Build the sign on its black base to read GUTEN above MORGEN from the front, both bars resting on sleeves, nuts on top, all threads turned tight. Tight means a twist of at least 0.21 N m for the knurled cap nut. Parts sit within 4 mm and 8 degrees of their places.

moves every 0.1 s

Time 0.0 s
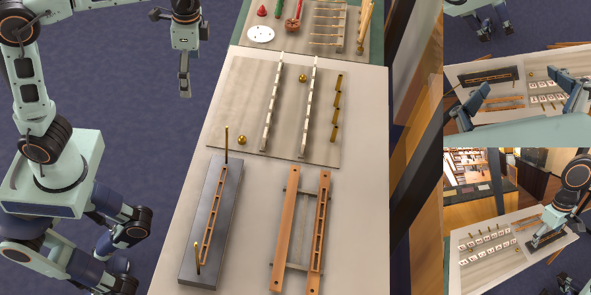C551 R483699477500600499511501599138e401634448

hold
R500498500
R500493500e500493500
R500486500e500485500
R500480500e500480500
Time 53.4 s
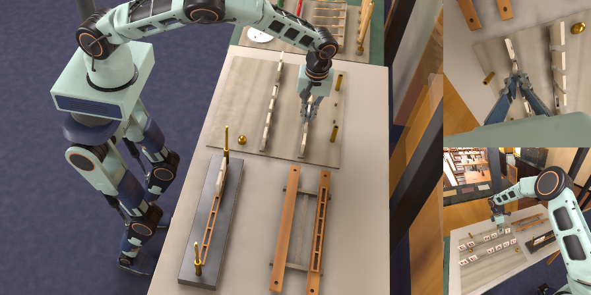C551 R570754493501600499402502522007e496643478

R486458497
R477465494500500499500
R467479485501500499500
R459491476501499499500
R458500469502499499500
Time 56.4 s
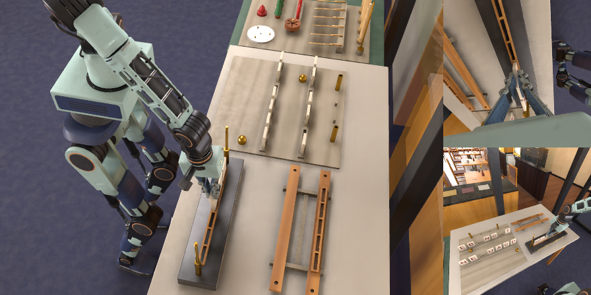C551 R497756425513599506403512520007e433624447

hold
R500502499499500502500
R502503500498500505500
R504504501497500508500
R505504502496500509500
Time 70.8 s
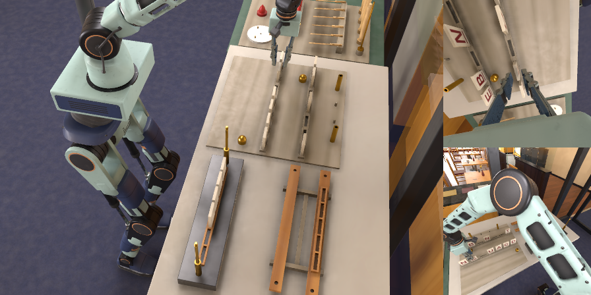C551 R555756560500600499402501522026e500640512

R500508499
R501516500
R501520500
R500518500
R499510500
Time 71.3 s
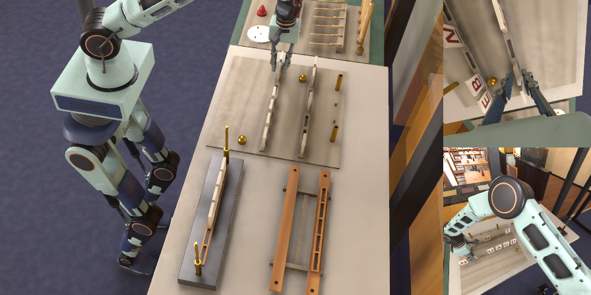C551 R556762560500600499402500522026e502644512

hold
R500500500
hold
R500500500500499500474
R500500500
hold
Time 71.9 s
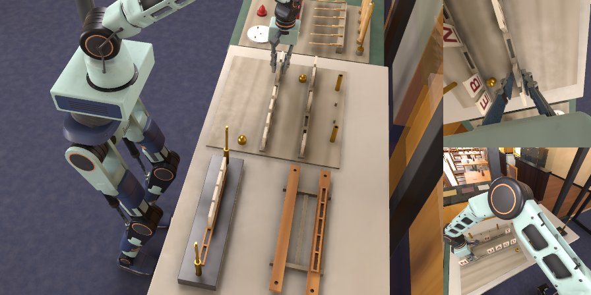C551 R556764560501600499402501521019e502644513

hold
hold
hold
R500499500
R500492499
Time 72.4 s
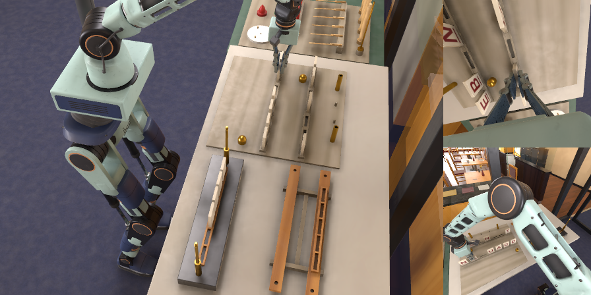C551 R556763560500600499402501521007e502644513

R501485496
R502483483
R504484469
R504486457501500500500
R502487449501500499500e488486465
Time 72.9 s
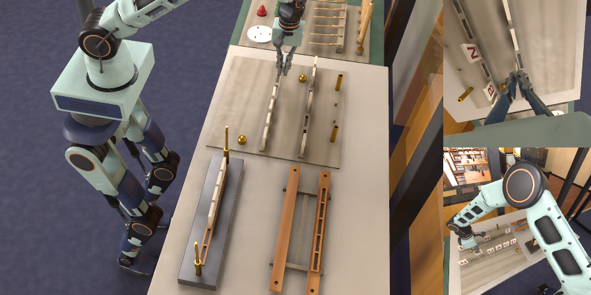C551 R557756548501600499402501521007e498638504

R499489445
R496490445500500499500
R494492445500500499500
R492493445500500499500
R490494446500500499500
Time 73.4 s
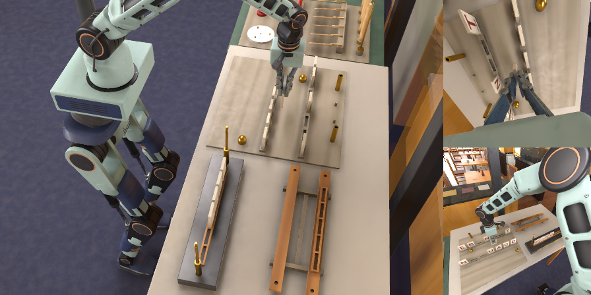C551 R553751515504600501402504521007e488630486

R488495447500500499500
R487495446501500499500
R486496446501500499500
R485497447500500499500
R483498447500500499500
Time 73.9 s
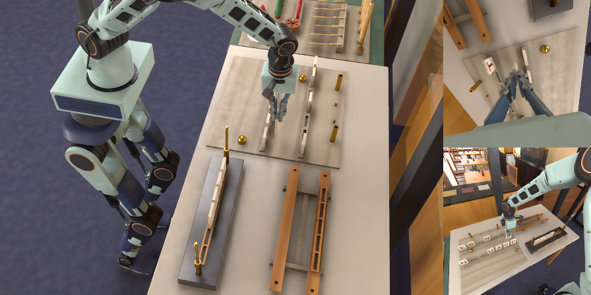C551 R546749489506600502402505521007e476624472

R483497447500500499500e475497475
R482498448500500499500
R481499449500500499500
R480499448500500498500
R479498448
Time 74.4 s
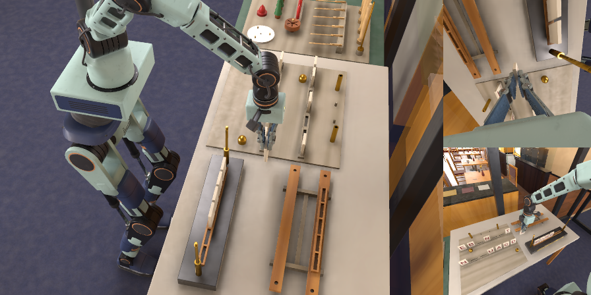C551 R534748458509600503403508521007e462623460

R479498448500500499500
R478499448500499499500
R477500450501499499500
R476500450500500498500
R476500450500500498500
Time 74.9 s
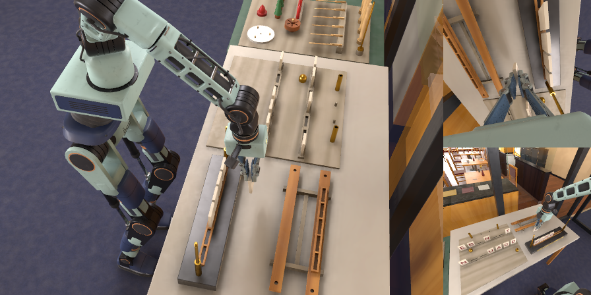C551 R521747431511599504403510520007e448626449

R474501451
R473501451500500499500
R471502453500500498500e473512482
R468504456
R463509461500500499500
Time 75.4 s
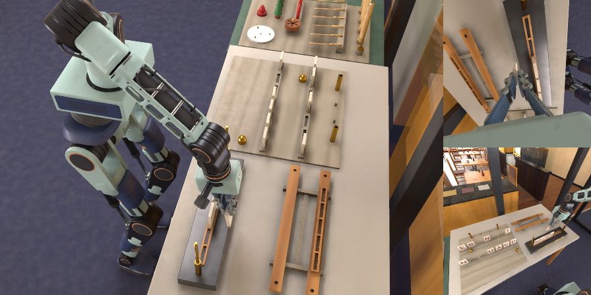C551 R505749406513599505403512519007e434631440

R461513469
R467514483
R476512495
R487507500
R496502501
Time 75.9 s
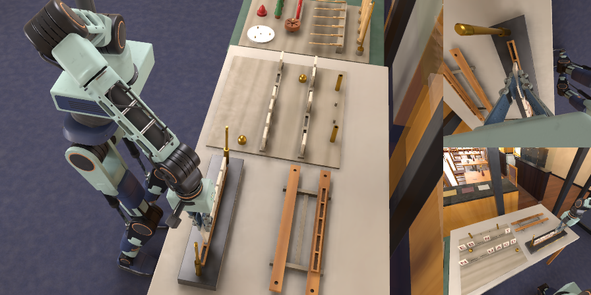C551 R492754400514599505403513519007e425634437

hold
hold
R500503500
R500506500500501499500
R500505500
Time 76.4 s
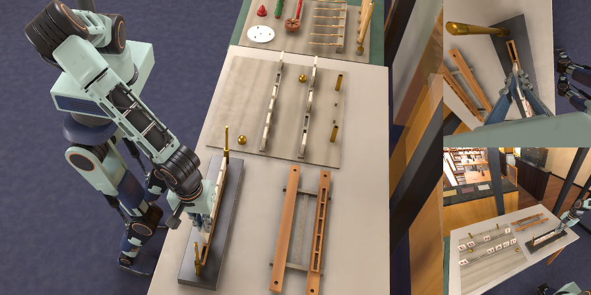C551 R492756400514599505403513520007e425635437

R499502500
R498502499
hold
R499503499500500502500
R502503500499500505500
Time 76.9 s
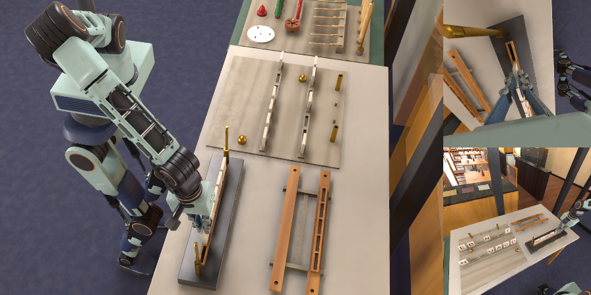C551 R491757400513599505403512520007e425635437

R504503501497500508500
R506504502496500509500
R505504502496500508500
R504504501498500506500
R502502501499500503500
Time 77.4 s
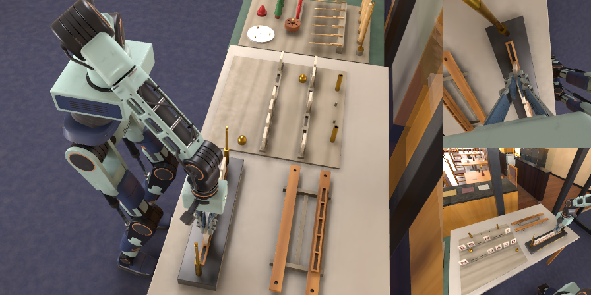C551 R494759400499600500402499520007e437634438

hold
hold
hold
hold
R500501500500500500519
hold
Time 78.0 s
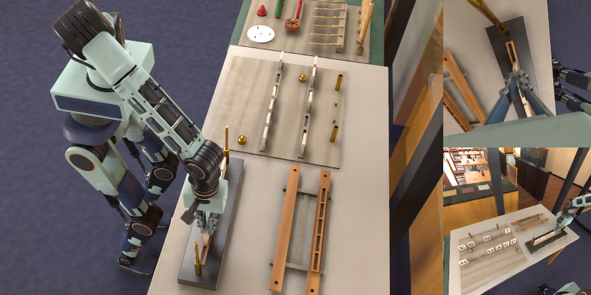C551 R494759400499600499402499520008e438634438

hold
hold
hold
hold
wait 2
R500491500
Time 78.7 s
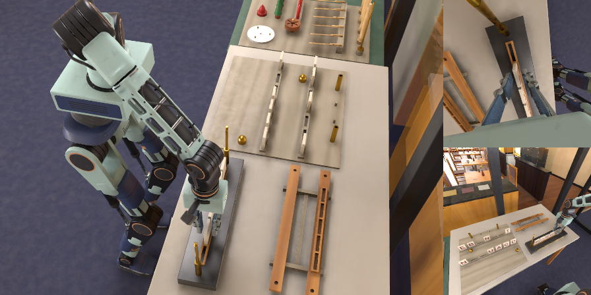C551 R494759400499600499402499520026e438634438

R501483502
R505480507
R511482515
R518486526
R525490535
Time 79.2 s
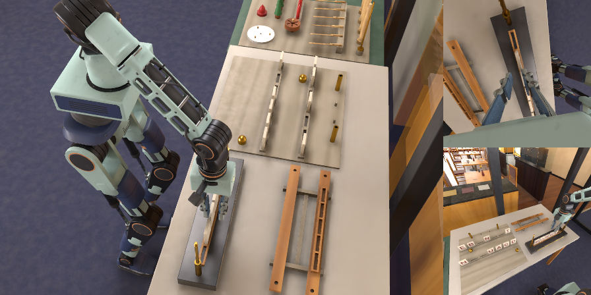C551 R500749409499600499402500520026e439628444

R529494541
R531496544
R530497544e519495513
R530498544500501500500e520496512
R531499544e522497513
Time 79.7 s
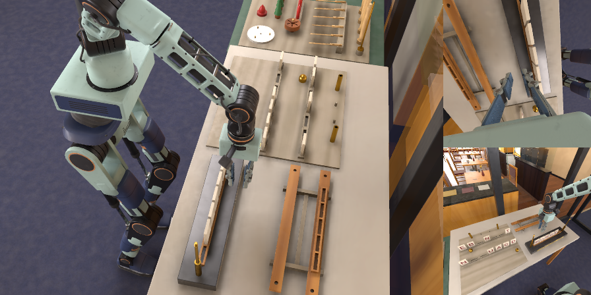C551 R517748432499600498402500521026e450624451

R532499545499500500500e524499514
R531501546e525501514
R530501546
R530501545
R530501545500500500500
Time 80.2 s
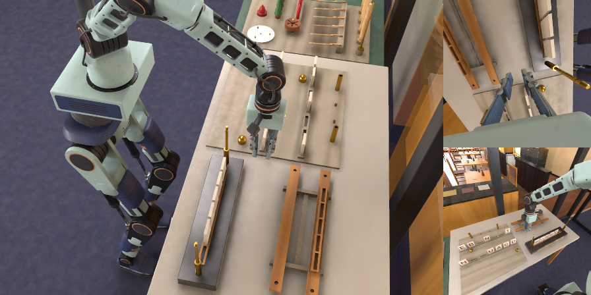C551 R534748456499600497402500521026e464625459

R530501546
R529502545
R530502546
R530501545499501500500
R530501546
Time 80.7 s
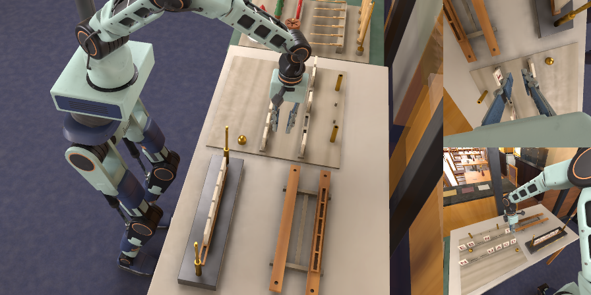C551 R550748481498600496402499522026e479629470

R530501547
R529501547e525515519
R529501546
R529503546500500499500
R528505545
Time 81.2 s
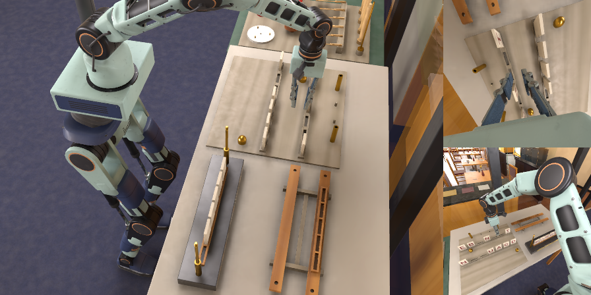C551 R565749503499600495402500522026e493638482

R527509544
R525513541
R520515532
R514512522
R507506510500500499500
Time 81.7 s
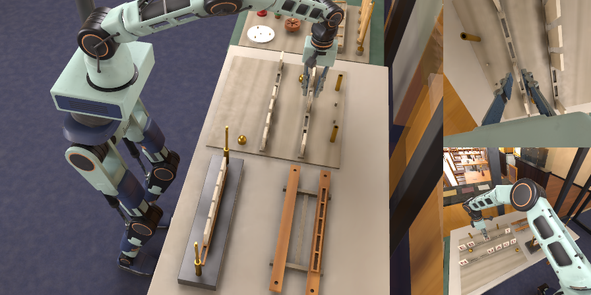C551 R578755523499600495402500522026e504650495

R502502503
hold
hold
hold
hold
R500508500499500500500
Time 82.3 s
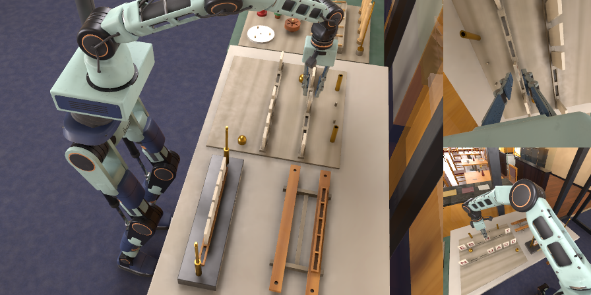C551 R578756523500600495402501522026e505650495

R500515500
R500519500
R500517499
R500510500
hold
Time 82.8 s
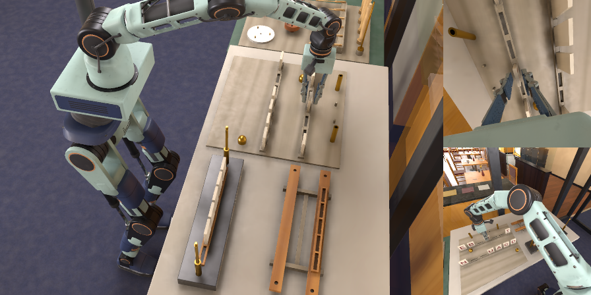C551 R578763523499600494402501522026e507654496

R500501500
hold
hold
hold
R500500500500500500474
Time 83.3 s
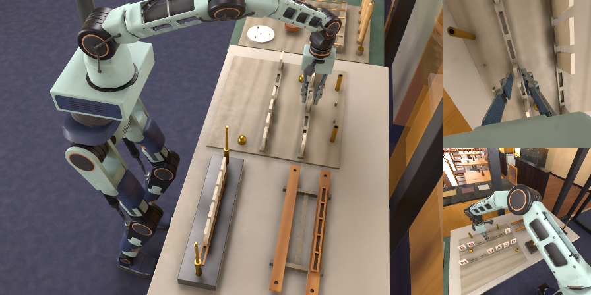C551 R578764523499600494402501522026e507654496

hold
hold
hold
hold
hold
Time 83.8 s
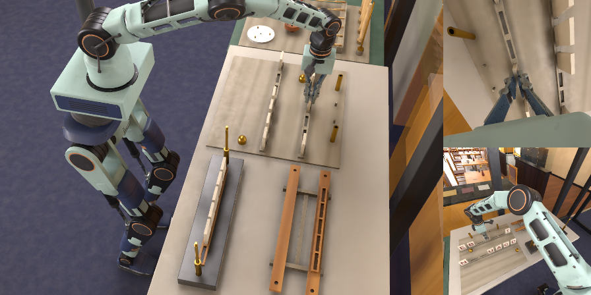C551 R578764523499600494402501522007e507654496

R499495500
R499488499
R495485492
R488488480e490486482
R481492468
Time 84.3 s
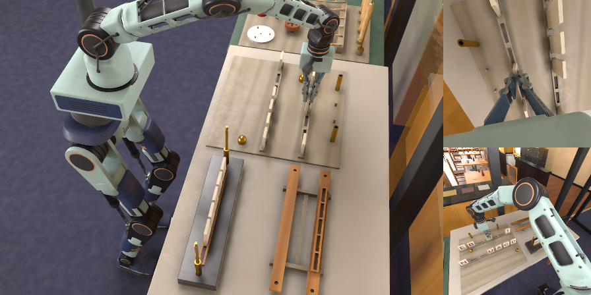C551 R574759518500600494402501522007e504649493

R476493459
R474493456501500500500
R473494454501500499500
R472495453
R473495453500500499500
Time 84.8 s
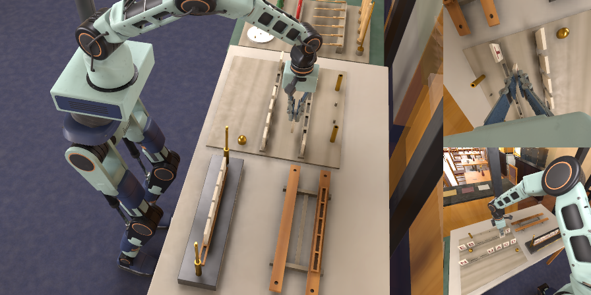C551 R559756493502600495402503522007e491637477

R474495453500499499500
R473496453500499499500
R473496453501500499500
R473496452e471491474
R475496452500500499500
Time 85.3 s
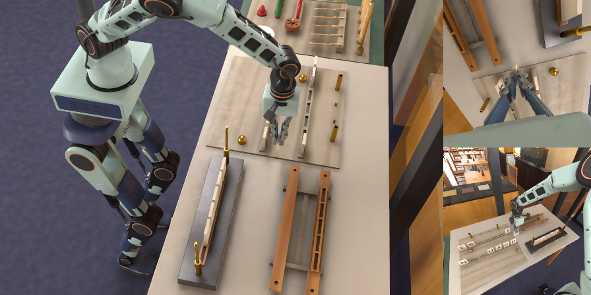C551 R546754470504600497402505521007e475629465

R475497452500500499500
R475497452501500499500
R474497452501500499500
R475497452500500499500
R475496452500500498500
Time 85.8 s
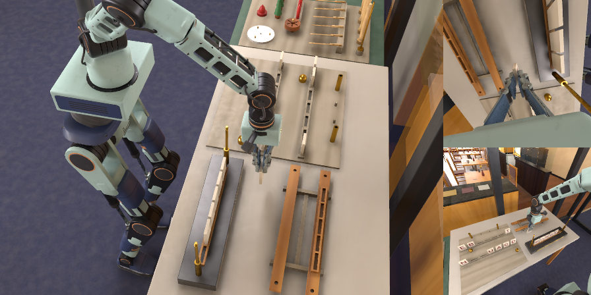C551 R531752444506600498402506521007e460627454

R476496452
R476496452500500499500
R475497452500500499500
R474497451500500498500
R474497451500500498500
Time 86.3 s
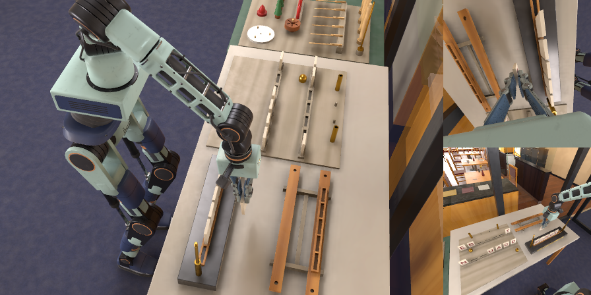C551 R516750416510600499403510521007e446629445

R474497452
R473498453501500499500e474514482
R472499455501499498500
R467503458
R464508465
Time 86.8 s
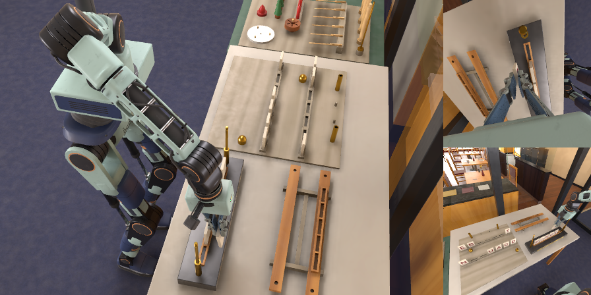C551 R502750394512599501403511520007e432636436

R466511475
R473511489
R483508498
R492504501
R498501500500500500500
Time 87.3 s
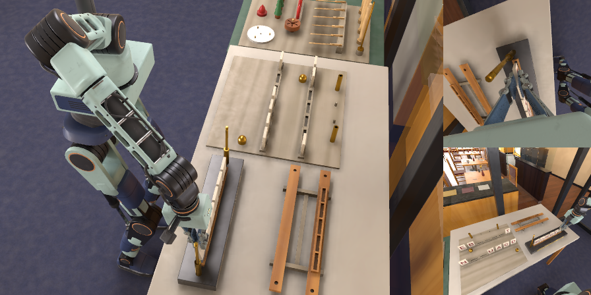C551 R489754388512599501403512520007e425638435

hold
hold
R500504500500500499500
R500507499500501498500
R498506499
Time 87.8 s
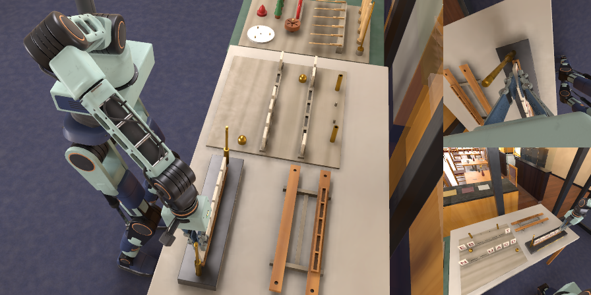C551 R489756387514599501403513521007e424639434

hold
R498501499
R499501499
R500502499500500502500
R501503500499500505500
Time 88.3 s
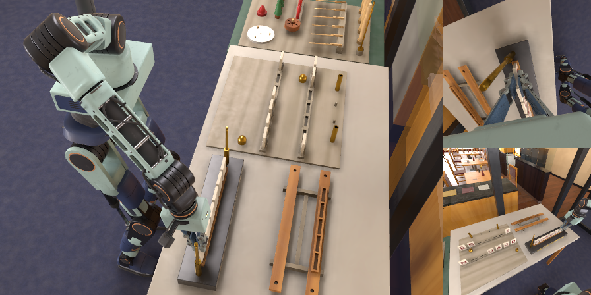C551 R489757387512599501403512521007e424639434

R504504501497500508500
R505504502496500509500
R505504502496500508500
R504503501498500506500
R502501501499500503500
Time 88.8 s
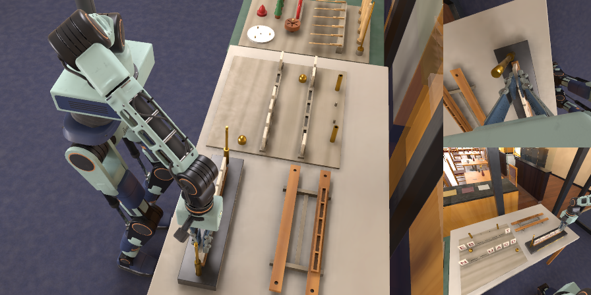C551 R491758388499600495402500520007e435638435

hold
hold
hold
R501501500500500500519
hold
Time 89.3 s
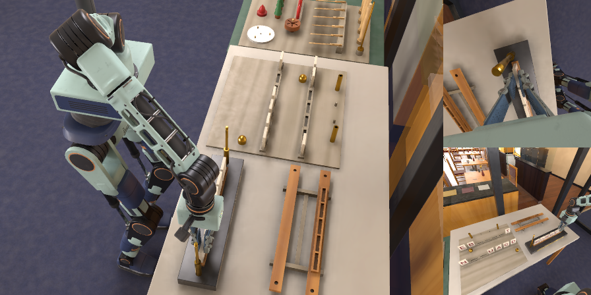C551 R491759388499600495402500520015e436638435

R500500500
hold
hold
hold
R500493500500500500526
R501485501
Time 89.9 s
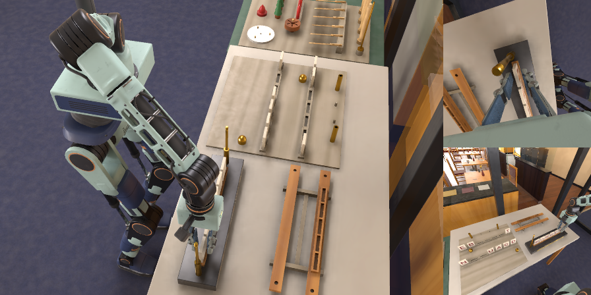C551 R491758388499600495402500520026e436638435

R505479501
R511478502
R524482505497500501500
R538486508494500502500
R547494512492500502500
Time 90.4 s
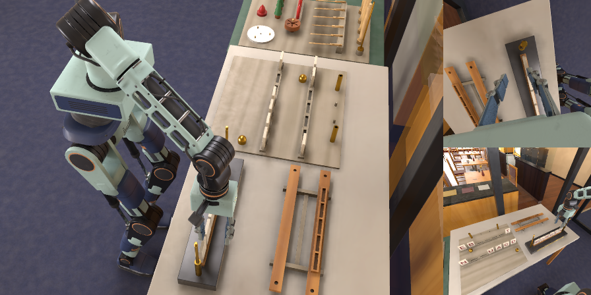C551 R501747390498600491402500520052e442634440

R549501512491501502500e539504510
R551505513490501502500e542508511
R551507514489501503500e545510514
R550509513489500503500
R551510513489500502500
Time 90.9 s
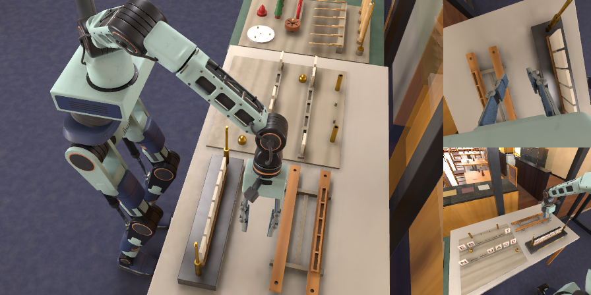C551 R529750396493596473402499522052e465639446

R550511513489500502500
R550511513488500502500
R550512513488501502500
R550514512489500502500
R547517512490500501500
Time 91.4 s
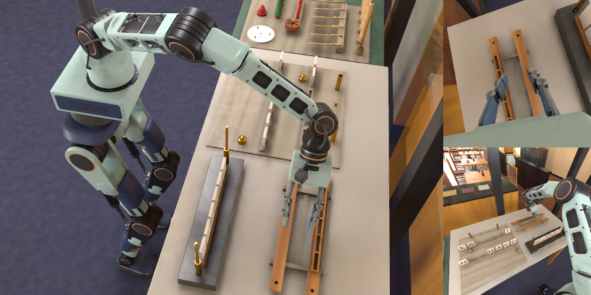C551 R556755403488588454403499523052e490654458

R542521512492500501500
R529520509495500500500
R516518506
R507511502
hold
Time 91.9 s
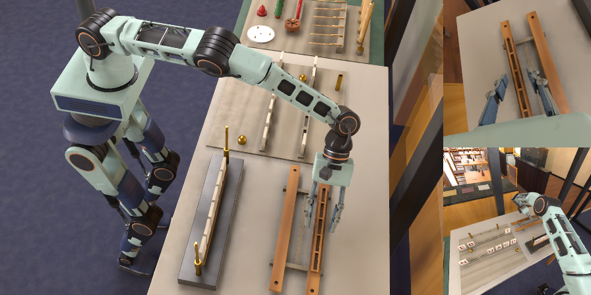C551 R570765407487584448403500524052e502671465

hold
hold
R501508503500499501500
R501516506
R501520505
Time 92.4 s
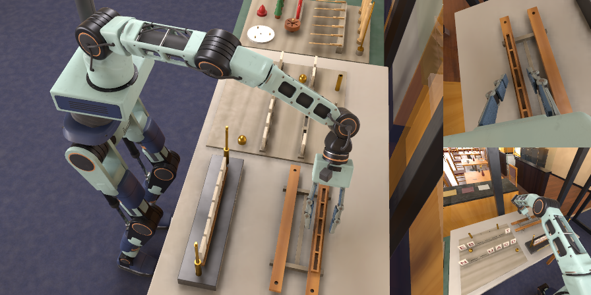C551 R571767408487584448403499523052e503673466

R500518501
R499512499
hold
R500500500
hold
R500500500500500500460
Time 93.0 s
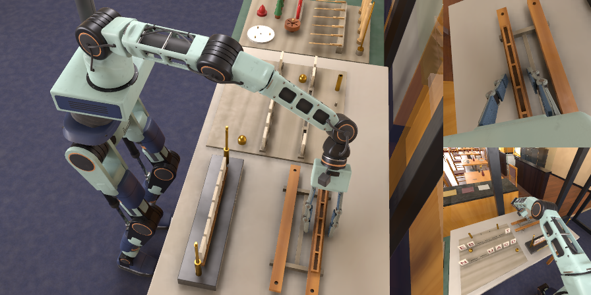C551 R571773409487584448403499523052e504677466

R500500500500500500460
R500500500500500500460
R500500500500500500460
R500500500500500500468
hold
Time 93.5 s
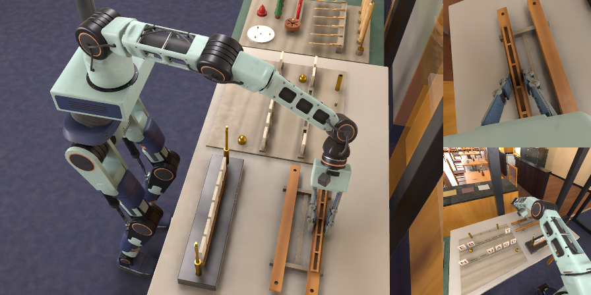C551 R571773409487584447403499523029e504677466

R500499500
R500492500e498495498
R498483500e495486496
R488475500e490470494
R476472501e484456492
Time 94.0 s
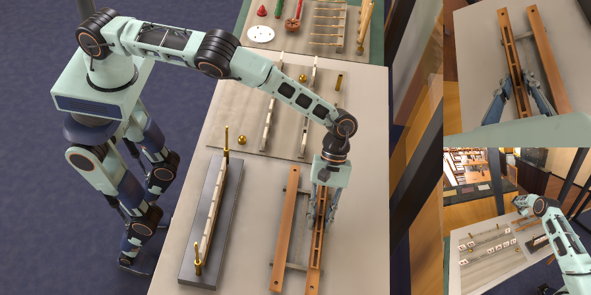C551 R569767409488584447403500522029e501670465

R465469502e477447493
R457467503e471443495
R454467504500500501500e468447498
R453467504
R453467505501500501500
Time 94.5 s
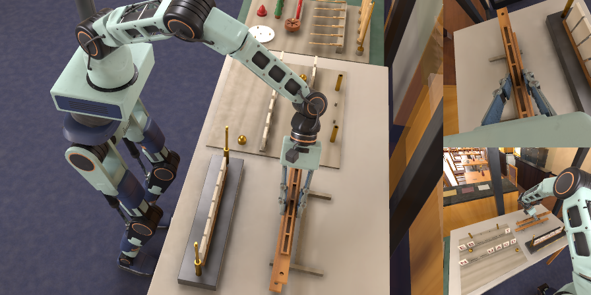C551 R546750411489584446402501521029e485640464

R453467506
R453468506
R453468507
R454468506500500501500
R455469505
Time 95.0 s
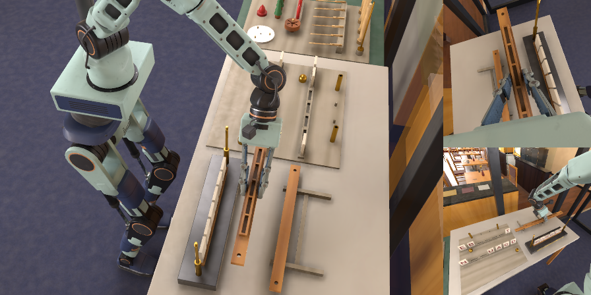C551 R523735414489584447402500521029e465618471

R460476504
R466485503
R480493501
R494498500
hold
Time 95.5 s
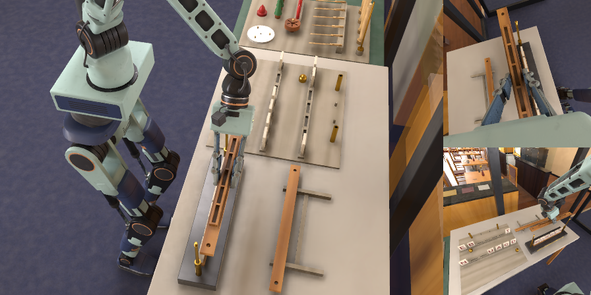C551 R506726416488584447402500521029e454610478

R501500500
R499499501
R492499505
R484500509501499500500
R482503511
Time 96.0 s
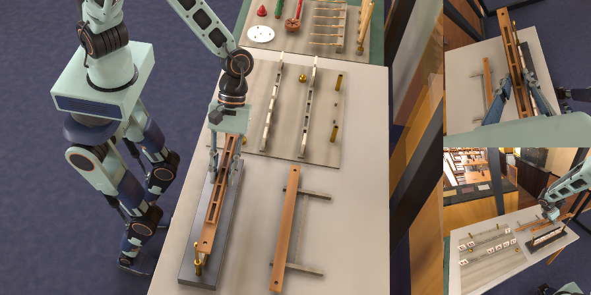C551 R504726417488584447402499521029e452608480

R484506510
R491507505500500500500
R497506502
R500505500
R500504500
